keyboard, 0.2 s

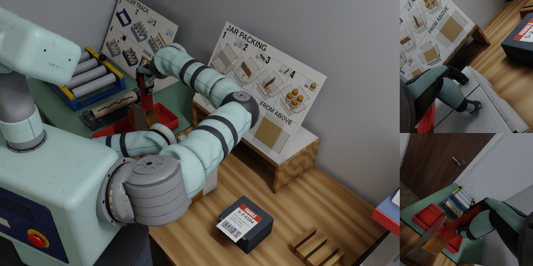R -166 779 1045, -11 99 9, -63 -14 76, 17, tips 13 23 105, 19 51 106, 4 53 105. L -27 958 878, 1 100 1, -77 2 -64, 53, tips 14 -8 104, 17 -72 105, 4 -73 105. Base. Camera 1084, 0 68 74, 100 0 0

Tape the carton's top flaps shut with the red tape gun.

R> d5 s4 k3 l3 x16 thumb 2 7 -7 index 0 -5 -4 middle 0 -3 -1
